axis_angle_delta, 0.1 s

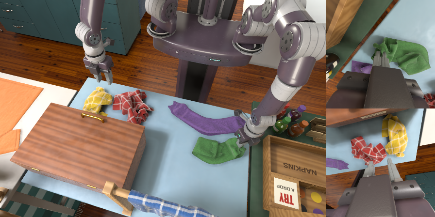R 343 -357 1024, 0 0 -100, -1 -100 0, 39. L 390 266 849, 2 -1 -100, 54 -84 1, 5. Base. Camera 816 18 1657, -53 -13 -84, -26 96 1

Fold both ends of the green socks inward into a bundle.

right position: 0.0 0.0 0.0; rotation: 0.98 -0.17 0.05 0.1
left position: 0.6 -1.2 2.0; rotation: 0.25 0.15 -0.96 2.0; gripper: 0.0
base: 0.0 0.0 0.0
